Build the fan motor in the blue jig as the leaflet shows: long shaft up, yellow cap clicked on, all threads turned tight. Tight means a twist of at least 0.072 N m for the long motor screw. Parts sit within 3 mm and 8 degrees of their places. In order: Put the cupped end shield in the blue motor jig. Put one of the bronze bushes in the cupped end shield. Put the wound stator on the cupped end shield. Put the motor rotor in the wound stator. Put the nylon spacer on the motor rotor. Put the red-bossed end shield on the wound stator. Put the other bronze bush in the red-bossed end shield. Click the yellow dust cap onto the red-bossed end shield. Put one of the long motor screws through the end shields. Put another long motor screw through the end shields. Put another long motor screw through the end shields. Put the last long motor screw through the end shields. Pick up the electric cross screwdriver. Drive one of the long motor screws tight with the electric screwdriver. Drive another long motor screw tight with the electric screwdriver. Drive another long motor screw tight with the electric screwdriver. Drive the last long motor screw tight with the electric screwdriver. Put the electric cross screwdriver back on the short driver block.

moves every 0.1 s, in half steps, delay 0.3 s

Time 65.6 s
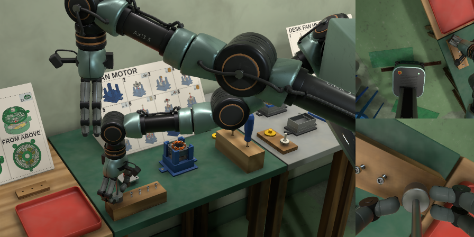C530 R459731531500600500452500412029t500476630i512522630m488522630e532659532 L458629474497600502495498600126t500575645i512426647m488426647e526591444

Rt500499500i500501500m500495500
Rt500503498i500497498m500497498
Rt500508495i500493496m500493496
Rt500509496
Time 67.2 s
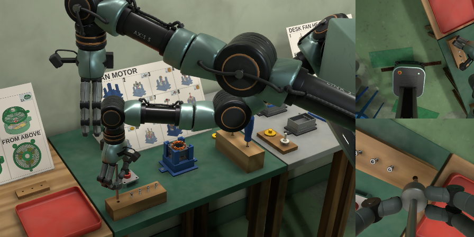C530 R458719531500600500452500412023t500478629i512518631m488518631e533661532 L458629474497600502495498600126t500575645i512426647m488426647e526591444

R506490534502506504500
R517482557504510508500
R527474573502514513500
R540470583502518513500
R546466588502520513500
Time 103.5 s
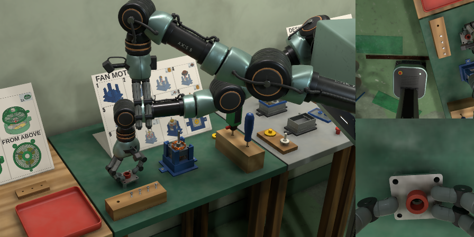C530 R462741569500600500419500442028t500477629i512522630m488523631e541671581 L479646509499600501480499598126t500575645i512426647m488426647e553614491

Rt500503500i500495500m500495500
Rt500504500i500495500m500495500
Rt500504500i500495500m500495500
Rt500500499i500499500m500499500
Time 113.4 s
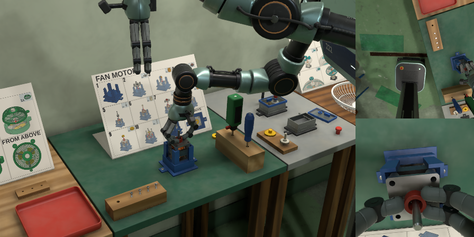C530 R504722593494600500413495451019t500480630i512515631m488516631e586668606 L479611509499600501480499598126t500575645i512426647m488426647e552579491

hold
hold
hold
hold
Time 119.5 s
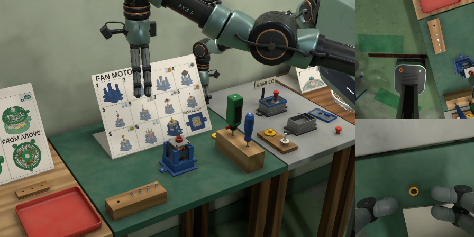C530 R524737694494600496543499410035t500473630i512525631m488525630e590647658 L479625509499600501480499598126t500575645i512426647m488426647e552593491

R503520500
R504530498499500502500t500502500i500498500m500498500
R504532498t500502498i500499499m500499499
R504526498t500501500i500499500m500499500
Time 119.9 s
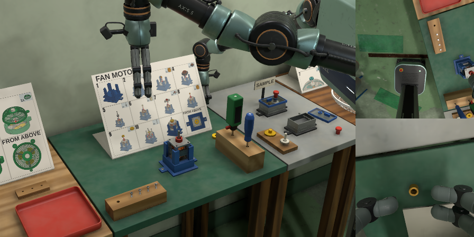C530 R524739694494600496543499410030t500476630i512523631m488523630e588649656 L479625509499600501480499598126t500575645i512426647m488426647e552593491

R501520498t500500499i500498499
Rt500503499i500495499m500495499
R503500497t500501500i500499500m500499500
Rt500503499i500498499m500498499
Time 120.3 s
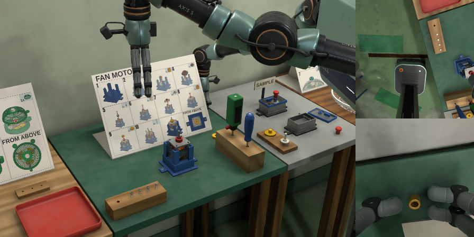C530 R524745695494600495543498410025t500479629i512521630m488521630e584652652 L479625509499600501480499598126t500575645i512426647m488426647e552593491

Rt500499501i500502501m500501501
Rt500502501i500497501m500497501
Rt500503501i500496501m500496501
Rt500505500
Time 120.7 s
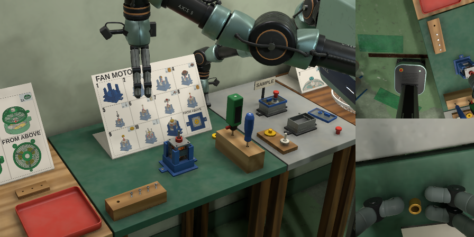C530 R524746694494600495543498410021t500481628i512518629m488518630e583653652 L479625509499600501480499598126t500575645i512426647m488426647e552593491

Rt500504500i500495500m500495500
Rt500503500i500495500m500495500
Rt500503500i500495500m500495500
Rt500503500i500495500m500495500
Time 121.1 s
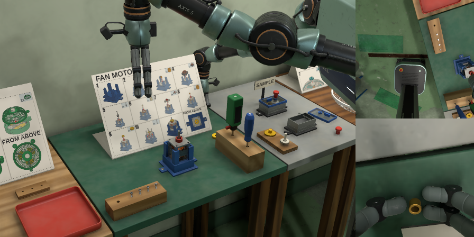C530 R524746695494600495543498410014t500484629i512515630m488515631e583653652 L479625509499600501480499598126t500575645i512426647m488426647e552593491

Rt500498500i500495500m500500499
Ri500495500m500501499
Rt500501499i500500499m500498499
Rt500505498i500500499m500496499
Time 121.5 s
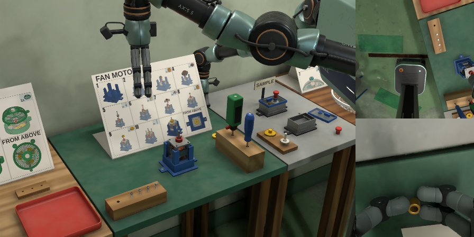C530 R524746695494600495543498410007t500486630i512509631m488511631e583652652 L479625509499600501480499598126t500575645i512426647m488426647e552593491

Rt500507497i500498498m500494498
R504494498t500507497i500497498m500494497
R504486498m500493497
R504474498i500498499m500492496
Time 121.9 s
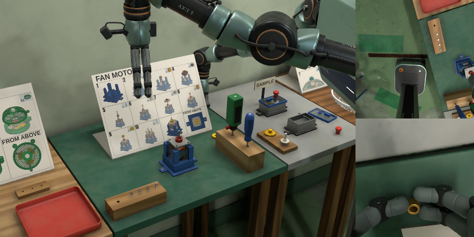C530 R524746695494600495543498410006t500486629i512507630m488511631e583653652 L479625509499600501480499598126t500575645i512426647m488426647e552593491

R504464498
R504460498t500506497i500498500m500491496
R503466497
R503474497
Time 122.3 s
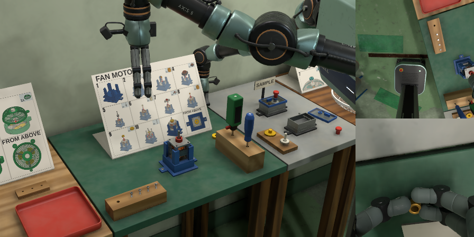C530 R524743695494600495543499410004t500487630i512504628m488512631e587650654 L478625509499600501480499598126t500575645i512426647m488426647e552593491

hold
hold
hold
R504492498 L507494498
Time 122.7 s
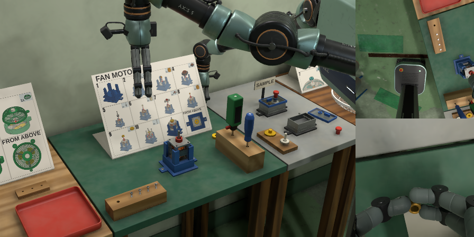C530 R524738695494600495543499410003t500487630i512503628m488512631e590647657 L479625509499600501480499598126t500575645i512426647m488426647e552593491

R504478498e497486497 L508480496e502478501
R504460498e497468497 L508462496e500462500
R504446498e496456499 L508450496e503444500
R504444495e499454502 L508448496e506432500
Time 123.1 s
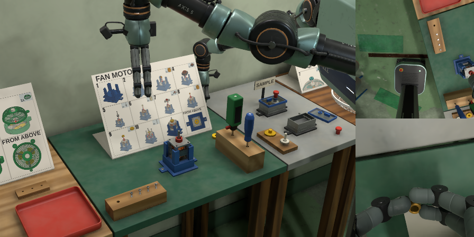C530 R524736695494600495543498410003t500487630i512503628m488512632e590646658 L479624509500600501480499598126t500575645i512426647m488426647e553591491

R503448497e499456502 L508450496e506436500
R504458498e494466495 L507460498e500460500
R504476498e489480488 L505478497e496492502
L505496497
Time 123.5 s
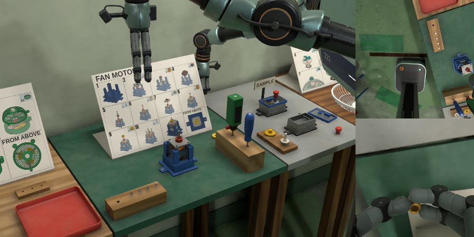C530 R524726694494600495543498410003t500487630i512503628m488512632e590635659 L479613509500600500480499598126t500575645i512426647m488426647e553579491

L505502497
hold
hold
R515500492500506500500
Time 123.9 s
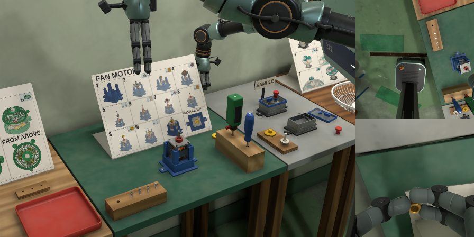C530 R524723694494600495543498410003t500487630i512503628m488512632e590633657 L478611509500600501480499598126t500575645i512426647m488426647e552579491

R525506482500512497500
R539514473500520497500
R547520466498526496500
R555524463498534493500
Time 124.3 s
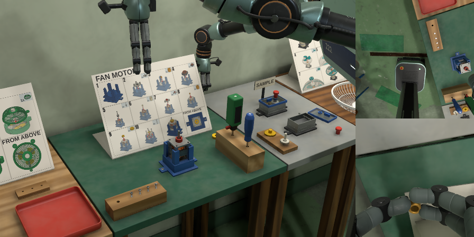C530 R526724693495600495539498408003t500487630i512503628m488512632e592632658 L479611509499600501480499598126t500575645i512426647m488426647e552579491

R552522463498538493500
R548520465498538493500
R545518465498538493500
R538514467500538494500
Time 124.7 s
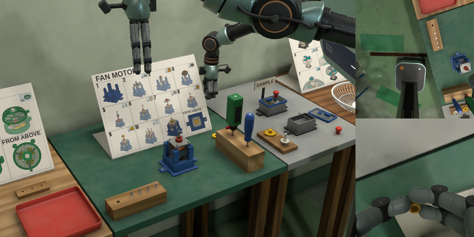C530 R536730686498600496517496402003t500487630i512503628m488512632e600629661 L479611509499600501480499598126t500575645i512426647m488426647e553579491

R533510467501540493500
R529506469499540492500
R526504467499538492500
R520502467501540493500
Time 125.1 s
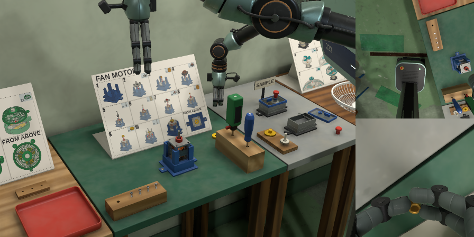C530 R544733679501600495489496401003t500487630i512503628m488512632e605627663 L479611509499600501480499598126t500575645i512426647m488426647e553579491

R517500467502540494500m500490495
R513496466504540493500
R508492465504538493500
R504490464502538494500
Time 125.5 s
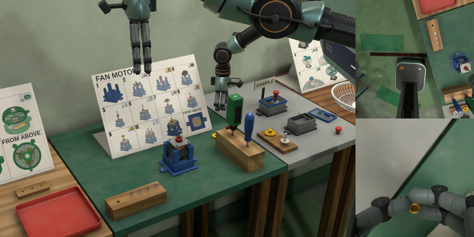C530 R548735673505600495461497408003t500487630i512503628m488512632e607627663 L479611509499600501480499598126t500575645i512426647m488426647e553579491

R501490462502540494500
R497486461504540495500
R494484458504540495500
R489482457505538497500
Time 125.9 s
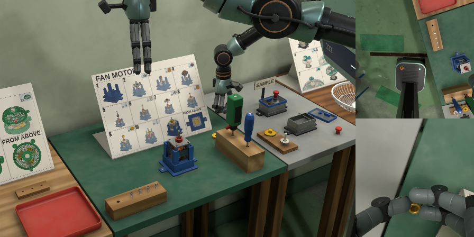C530 R548734666509600495437502422003t500487630i512503628m488511632e607627663 L479611509499600501480499598126t500575645i512426647m488426647e553579491

R485480453505538497500
R480478452505538497500
R476476448505540497500
R471472444507540498500
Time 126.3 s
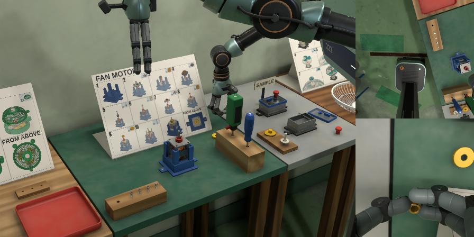C530 R546730657510599496418506443003t500487630i512503628m488511632e607628662 L479611509499600501480499598126t500575645i512426647m488426647e553579491

R468470439508540499500
R463468435508538499500
R459466431507540501500
R454466427507540504500
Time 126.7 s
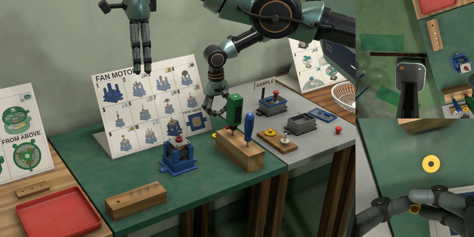C530 R540726646511599498406510469003t500487630i512503628m488511632e605635659 L479611509499600501480499598126t500575645i512426647m488426647e553579491

R452464423507538504500
R446462415507538504500
R443462412509536505500
R441462408509536505500
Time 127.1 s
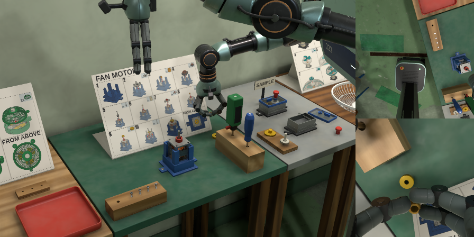C530 R530719631510600501401510497003t500487630i512503628m488511631e601647649 L479611509499600500480499598126t500575645i512426647m488426647e553579491

R441464408508532506500
R442466411506530508500
R445472417506526508500
R454480427506520508500
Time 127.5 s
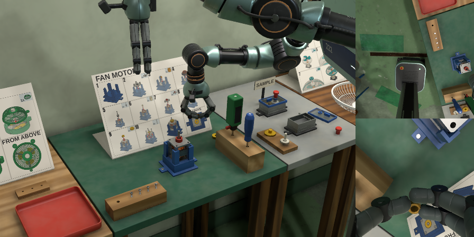C530 R516711613507600504403506523003t500487630i512503628m488511631e590661628 L479611509499600501480499598126t500575645i512426647m488426647e553579491

R465488442505514507500
R482500466502508504500
R494510485500504503500
R501510496502502501500
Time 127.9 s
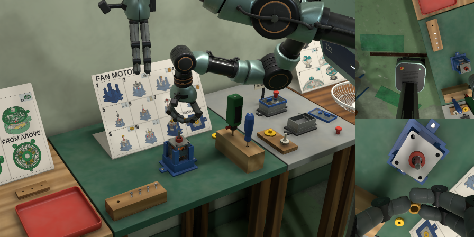C530 R506707598503600507407500538003t500487630i512503628m488511631e581666608 L478611509499600501480499598126t500575645i512426647m488426647e553579491

R503502500502500501500
R501498498
hold
hold
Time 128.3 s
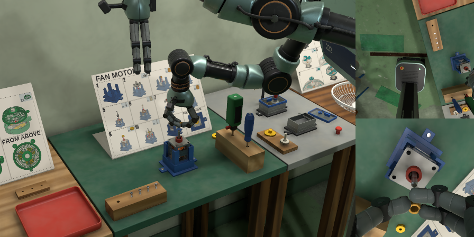C530 R505709596502600508408499540003t500487630i512503628m488511631e581667605 L479610509499600501480499598126t500575645i512426647m488426647e553579491

hold
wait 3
R496498486
R491500477
R492504475
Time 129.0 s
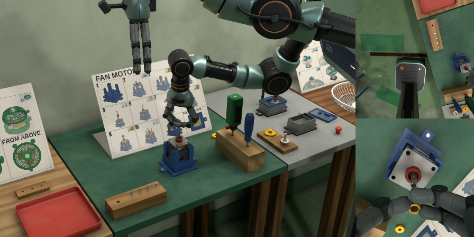C530 R505709596502600508408498540003t500487630i512503628m488511631e581667605 L479611509499600501480499598126t500575645i512426647m488426647e553579491

R497510485
R501512493t500506497m500490494
R501510498
R503506500
